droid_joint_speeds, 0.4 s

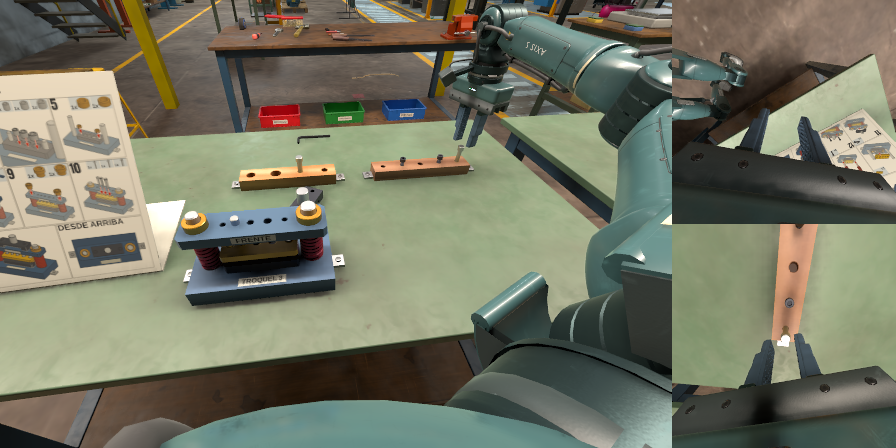R joints 109 69 -104 54 -86 97 -100, 455 -608 85, -1 0 -100, 100 -8 -1, 28. L joints 137 65 -107 99 113 -113 -35, 389 360 238, 0 0 -100, 94 34 0, 40. Torso joints 298. Base. Head -32 43. Camera 100 -44 381, 62 -39 -68, -53 -85 0

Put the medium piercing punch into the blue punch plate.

[-0.01, -0.01, 0.00, 0.00, 0.00, 0.00, 0.00, 0.74, 0.00, 0.00, 0.00, 0.00, 0.00, 0.00, 0.00, 0.64, 0.000, 0.000, 0.000, 0.000, 0.00, 0.00]
